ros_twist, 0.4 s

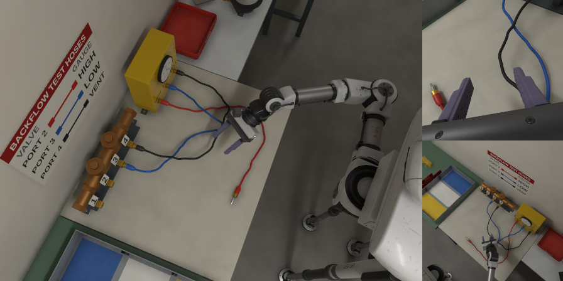R 676 -8 113, 40 70 -60, 87 -49 1, 60. Camera 527 421 1279, 15 -33 -93, -89 -46 3

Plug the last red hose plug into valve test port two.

twist: {linear: {x: -0.186, y: 0.111, z: -0.052}, angular: {x: -0.02, y: 0.02, z: 0.71}}
gripper: {position: 0.060}
